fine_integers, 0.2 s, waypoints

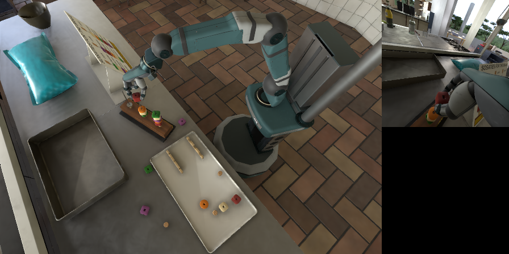R 699 1 202, 16 30 -94, 89 -45 1, 16, tips 14 24 124, 15 65 125, 7 45 63. Camera 583 477 810, -9 -43 -90, -97 23 -1
69927,76,20241,-24972,-15341,-4451,1593,1447,2414,12404,1488,6535,12535,677,4478,6254

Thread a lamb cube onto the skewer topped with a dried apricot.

70035,-12,19932,-24864,-15337,-4381,135,1529,3599,12153,1643,5403,12244,677,4481,6246
